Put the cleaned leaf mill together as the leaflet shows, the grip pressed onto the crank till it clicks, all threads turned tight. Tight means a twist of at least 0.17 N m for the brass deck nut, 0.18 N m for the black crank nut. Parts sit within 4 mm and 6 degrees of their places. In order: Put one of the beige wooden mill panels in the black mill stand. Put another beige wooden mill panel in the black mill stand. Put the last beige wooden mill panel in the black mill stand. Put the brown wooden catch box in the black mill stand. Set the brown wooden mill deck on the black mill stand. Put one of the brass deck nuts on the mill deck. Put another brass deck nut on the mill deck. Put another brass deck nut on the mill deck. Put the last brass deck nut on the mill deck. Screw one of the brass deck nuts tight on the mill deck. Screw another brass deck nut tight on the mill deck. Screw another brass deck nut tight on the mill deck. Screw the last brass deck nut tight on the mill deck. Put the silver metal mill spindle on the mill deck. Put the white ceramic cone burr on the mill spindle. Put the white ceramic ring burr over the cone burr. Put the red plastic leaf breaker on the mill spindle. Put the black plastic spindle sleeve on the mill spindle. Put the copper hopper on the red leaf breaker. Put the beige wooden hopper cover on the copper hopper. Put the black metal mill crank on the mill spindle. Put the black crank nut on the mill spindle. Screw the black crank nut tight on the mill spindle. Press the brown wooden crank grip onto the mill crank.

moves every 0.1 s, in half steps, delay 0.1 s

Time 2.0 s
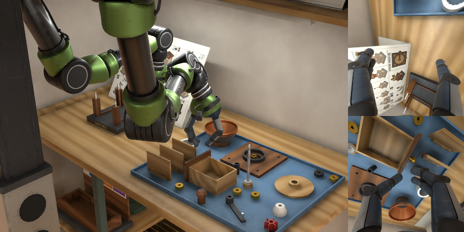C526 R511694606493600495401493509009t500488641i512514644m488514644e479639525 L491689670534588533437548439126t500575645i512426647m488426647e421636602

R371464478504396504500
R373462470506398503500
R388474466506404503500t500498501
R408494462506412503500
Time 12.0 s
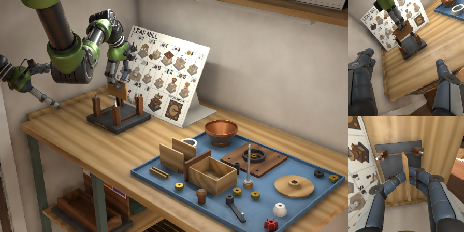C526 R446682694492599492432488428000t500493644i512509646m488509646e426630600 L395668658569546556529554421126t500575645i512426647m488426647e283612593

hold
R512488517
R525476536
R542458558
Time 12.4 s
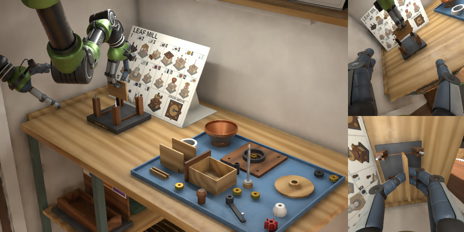C526 R446682695492599492432488428000t500493644i512509646m488509646e427629603 L395668658569546556529554421126t500575645i512426647m488426647e283612593

R549452570500502500500
R542466560
R528488542
R514502519
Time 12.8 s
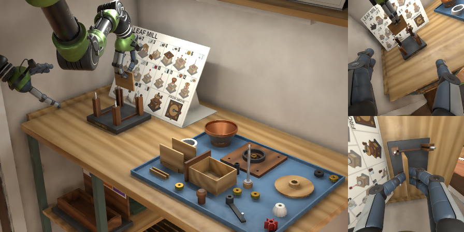C526 R453676705492599491431488429000t500493644i512509646m488509646e430622613 L395669658569546556529554421126t500575645i512426647m488426647e283612593

hold
hold
hold
hold
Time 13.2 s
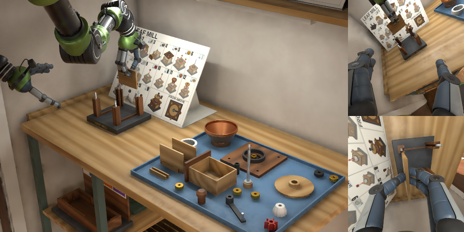C526 R454677707492599491431488429000t500493644i512509646m488509646e431621614 L395668658569546556529554421126t500575645i512426647m488426647e283612593

hold
hold
hold
R500500498500498502500
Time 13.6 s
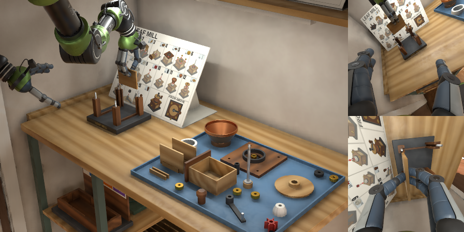C526 R454677707492599491431488429000t500493644i512509646m488509646e431621614 L395669658569546556529554421126t500575645i512426647m488426647e283612593

R500502498
R502504500
R502508500
R500518498
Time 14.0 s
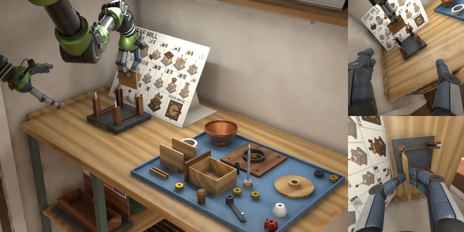C526 R455678707491599491432488428000t500493644i512509646m488509646e431620614 L395668658569546556529554421126t500575645i512426647m488426647e283612593

R500528496
R500530496
R500526496
hold
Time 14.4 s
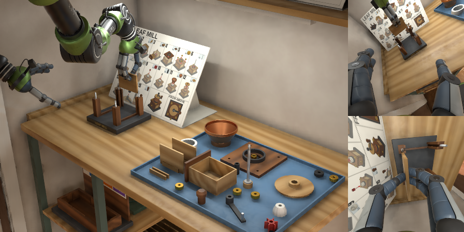C526 R454682707491599491432487428000t500493644i512509646m488509646e431620614 L395668658569546556529554421126t500575645i512426647m488426647e283612593

hold
hold
hold
R500504496
R500510496
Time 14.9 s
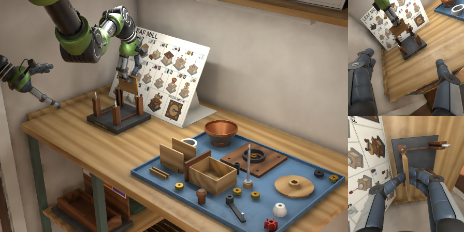C526 R454683707491599491432488428000t500493644i512509646m488509646e431620614 L395668658569546556529554421126t500575645i512426647m488426647e283612593

R500514496498500500500
R500514498
hold
hold
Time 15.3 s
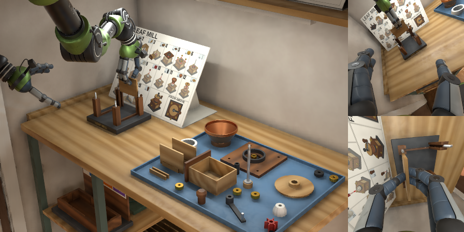C526 R454686707491599490432487428000t500493644i512509646m488509646e431620615 L395669658569546556529554421126t500575645i512426647m488426647e283612593

hold
R500498496
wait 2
R500518498t500522488i500477487m500477487
R500536498
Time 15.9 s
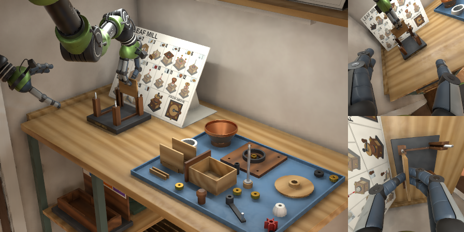C526 R454686707491599490432487428000t500493644i512509646m488509646e431620615 L395668658569546556529554421126t500575645i512426647m488426647e283612593

R500552496
R500556496
R500558496
R500558496
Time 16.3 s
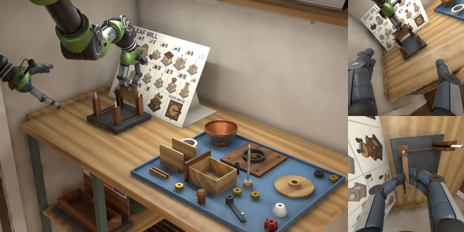C526 R454693707491599490432487428000t500492644i512509645m488509645e431618617 L395669658569546556529554421126t500575645i512426647m488426647e283612593

R500548496
R500536496
hold
R500510496
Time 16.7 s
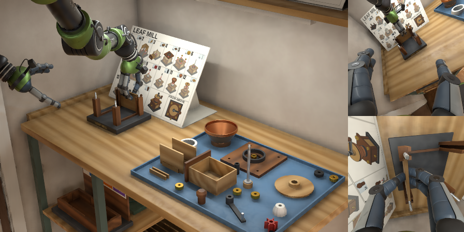C526 R454701707491599490432487428000t500492644i512509645m488509645e432616619 L395668658569546556529554421126t500575645i512426647m488426647e283612593

hold
hold
hold
hold
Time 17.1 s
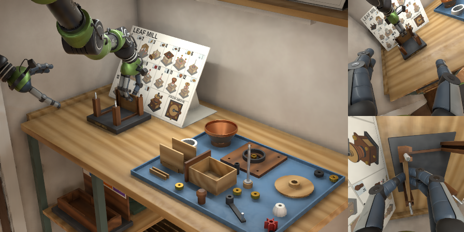C526 R454701707491599491432487428000t500492644i512509645m488509645e432616619 L395668658569546556529554421126t500575645i512426647m488426647e283612593

Rt500512495i500488495m500488495
Rt500499500i500499500m500499500
Rt500498500i500501500m500501500
Rt500498500i500502500m500502500
Rt500497500i500504500m500504500
Rt500493500i500507500m500507500
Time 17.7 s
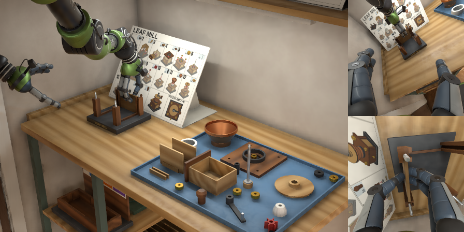C526 R454702707491599490432487428006t500489645i512512646m488512646e432616619 L395669658569546556529554421126t500575645i512426647m488426647e283612593

Rt500492500
Rm500504501
Ri500502501
R500498498t500499501
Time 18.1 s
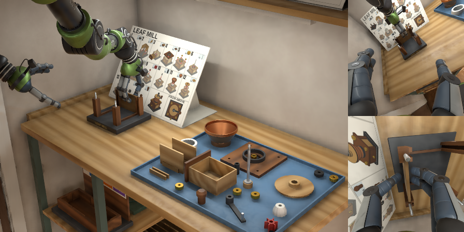C526 R454702707491599490432487428020t500481645i512518646m488518647e432616619 L395668658569546556529554421126t500575645i512426647m488426647e283612593

hold
hold
R500484498
R500462498
R503446494503510506500t500498500i500502500m500502500
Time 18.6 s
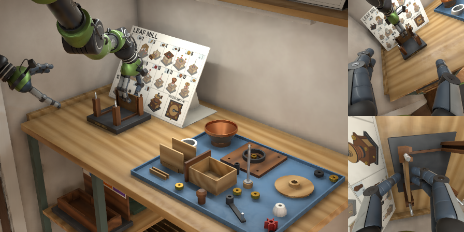C526 R454701707491599490432487428020t500481646i512518647m488518647e432616619 L395669658569546556529554421126t500575645i512426647m488426647e283612593

R511440489507524515500
R518448482513546527500
R520466480516566539500
R520480482518582544500
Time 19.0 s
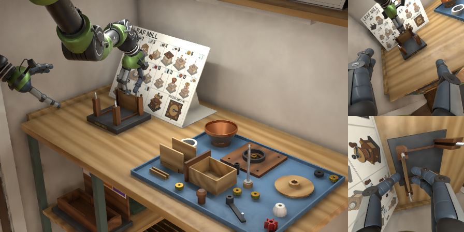C526 R456693706482598497423484438024t500479646i512520647m488520647e434621613 L395668658569546556529554421126t500575645i512426647m488426647e283612593

R519490486519590548500
R521492490521594548500
R522492494521596548500
R526490496520596546500
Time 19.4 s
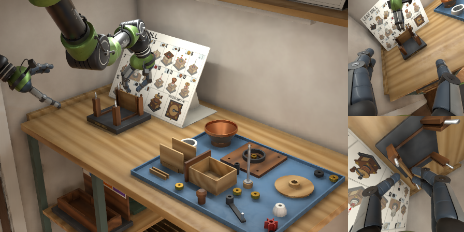C526 R458691705461590521409466477024t500479646i512520647m488520647e437625606 L395669658569546556529554421126t500575645i512426647m488426647e283612593

R530488497518598544500
R536488497518598544500
R544488496516598543500
R551490491516600543500
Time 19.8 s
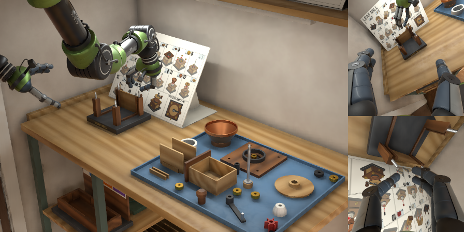C526 R463689705460576551419445519024t500479646i512520647m488520647e438629600 L395668658569546556529554421126t500575645i512426647m488426647e283612593

R557488487514600541500
R560490478514600539500
R564492472514600539500
R567494464512600537500
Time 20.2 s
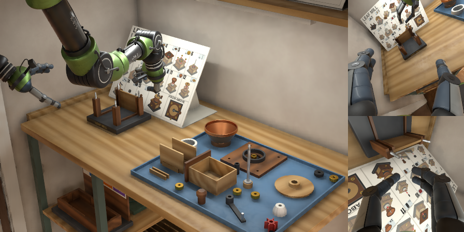C526 R472687704479564574452428549024t500479646i512520647m488520647e438632593 L395668658569546556529554421126t500575645i512426647m488426647e283612593

R572496455512602537500
R571498447511602535500
R572502437509602535500
R570504429509602533500
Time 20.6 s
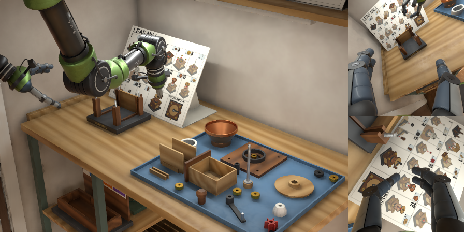C526 R484687698510558581498419559024t500479646i512520647m488520647e437635586 L395668658569546556529554421126t500575645i512426647m488426647e283612593

R569506419509602533500
R564508412509602533500
R559508404509602531500
R554510396509604531500
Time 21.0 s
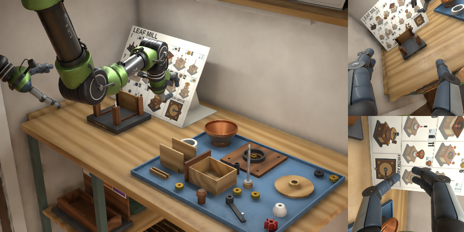C526 R495688685541559569542420543024t500479646i512520647m488520647e435638580 L395668657569546556529554421126t500575645i512426647m488426647e283612593

R546512387509604531500
R537512382509604531500
R529514379509604531500
R521512378509604531500
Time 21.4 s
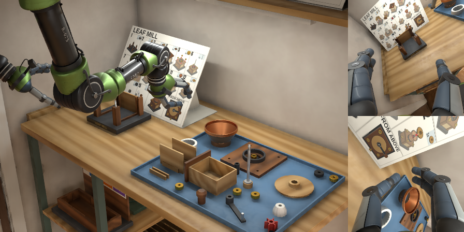C526 R503690668562566543570429508024t500479646i512520647m488520647e432640573 L395668657569546556529554421126t500575645i512426647m488426647e283612593

R512512376509606529500
R502510377509606529500
R493508380511604529500
R485508385513604529500
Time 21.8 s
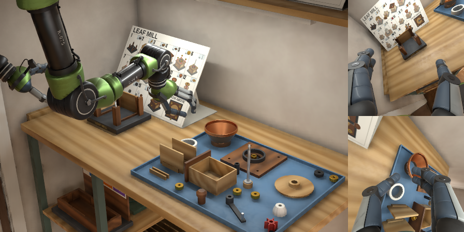C526 R505692646564576505571443458024t500479646i512520647m488520647e429641567 L395668657569546556529554421126t500575645i512426647m488426647e283612593

R478506390515604529500
R474504396515604527500
R469502403517604527500
R465500411519604526500
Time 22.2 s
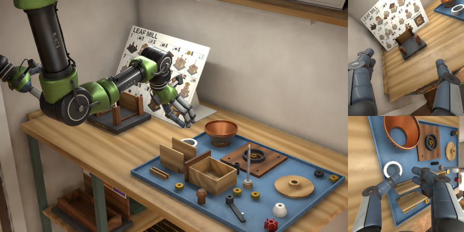C526 R502693630550585483548456425024t500479646i512520647m488520647e425642561 L395668657569546556529554421126t500575645i512426647m488426647e283612593

R462498419520604524500
R463496429522602524500
R466494435524602522500
R471490445528602521500
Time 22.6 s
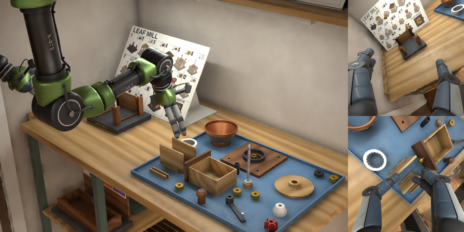C526 R496693618525593471505469405024t500479646i512520647m488520647e421642556 L395668657569546556529554421126t500575645i512426647m488426647e283612593

R480488454532602519500
R488488461534600517500
R501490468535596513500
R506502475531580507500
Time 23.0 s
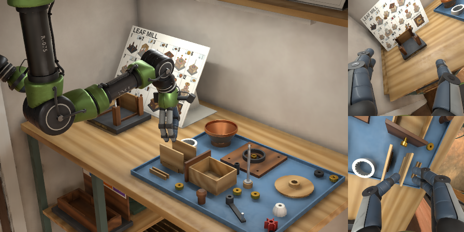C526 R493692610501598481456483412024t500479646i512520647m488520647e416642552 L395668657569546556529554421126t500575645i512426647m488426647e283612593

R508520483522558504500
R505532489
R504526496506516499500
R502514498
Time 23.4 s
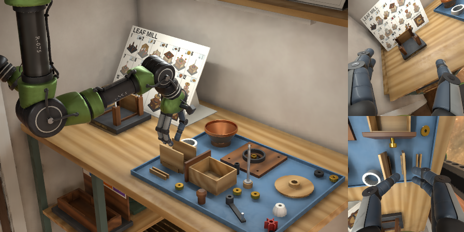C526 R493694608494600494432491428024t500479646i512520647m488520647e413642551 L395668657569546556529554421126t500575645i512426647m488426647e283612593

hold
R500502498500500500500
hold
hold
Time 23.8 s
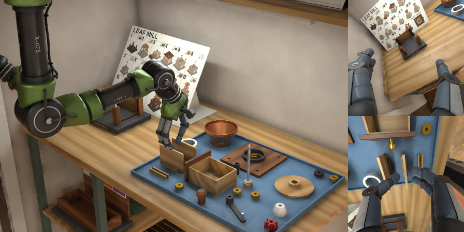C526 R494696608494600494430492429024t500479646i512520647m488520647e413642550 L395668657569546556529554421126t500575645i512426647m488426647e283612593

R500506500
R500512502
R500516502
R500518502
R500530500
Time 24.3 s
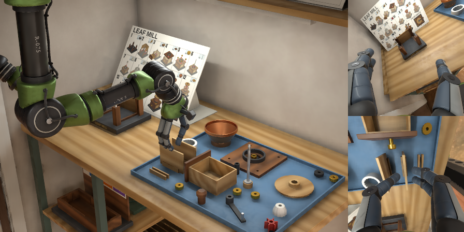C526 R494697608494600494430492429024t500479646i512520647m488520647e413642551 L395668657569546556529554421126t500575645i512426647m488426647e283612593

R498544500
R498544498
R498536500t500505500i500495500m500495500
R500520500t500506500i500494500
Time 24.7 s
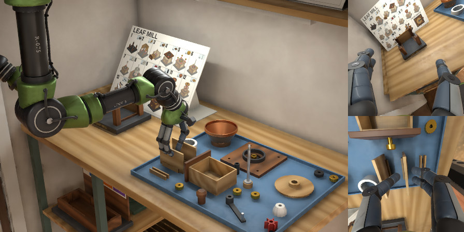C526 R494703608494600494430492429024t500479646i512520647m488520647e413642551 L395668657569546556529554421126t500575645i512426647m488426647e283612593

Rt500506500m500495500
Rt500506500i500494500m500494500
Rt500506500i500494500m500494500
Rt500506500i500494500m500494500
